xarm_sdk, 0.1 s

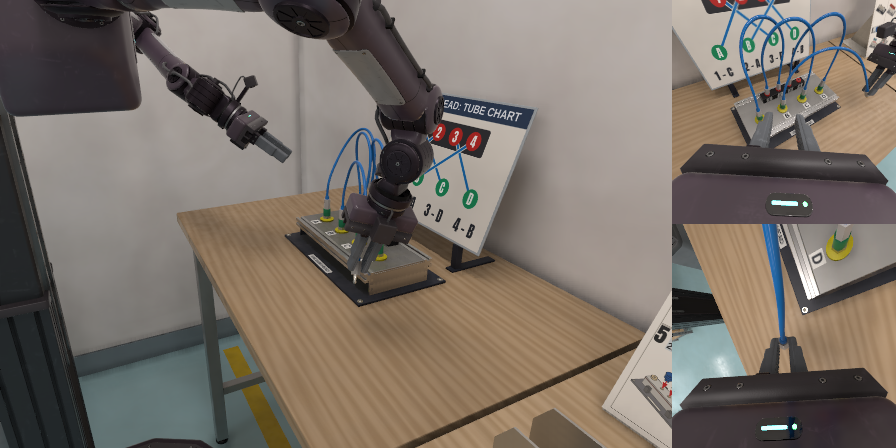R 427 -270 112, -21 30 -93, 92 -27 -29, 13. L 426 69 232, 67 -47 -58, -57 -82 0, 32. Base. Camera 55 -902 478, 43 82 -37, 89 -46 0
right.set_servo_cartesian([426.9, -270.1, 112.4, -162.7, -12.6, 69.7])
right.set_gripper_position(98)
left.set_servo_cartesian([426.0, 68.6, 232.2, -179.7, -54.5, -35.2])
left.set_gripper_position(244)
base.move(0.0, 0.0, 0.0)

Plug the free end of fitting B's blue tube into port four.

right.set_servo_cartesian([483.4, -254.5, 129.7, -165.2, -22.8, 78.0])
right.set_gripper_position(0)
left.set_servo_cartesian([426.3, 68.7, 231.5, -179.8, -54.5, -35.2])
base.move(0.1, 0.0, 0.0)
